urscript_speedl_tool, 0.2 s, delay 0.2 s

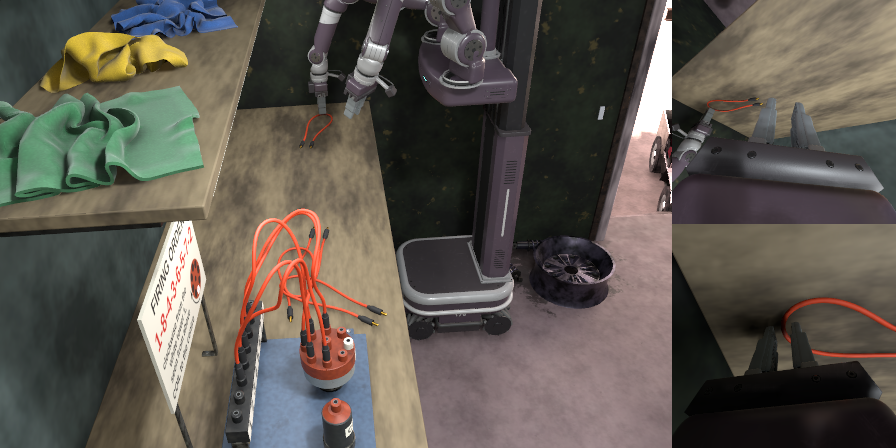R -115 985 2150, 0 100 0, 12 0 -99, 23. L 4 760 1633, -32 92 24, -62 -1 -78, 24. Base. Camera 1831, -3 58 81, 100 6 0

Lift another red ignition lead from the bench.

speedl(in_tool([0.003, 0.000, 0.018, 0.00, 0.00, 0.00]), a=5) # right
rq_move(194) # right
speedl(in_tool([0.000, 0.000, 0.000, 0.00, 0.00, 0.00]), a=5) # left
rq_move(189) # left
set_base([0.000, 0.000, 0.00])
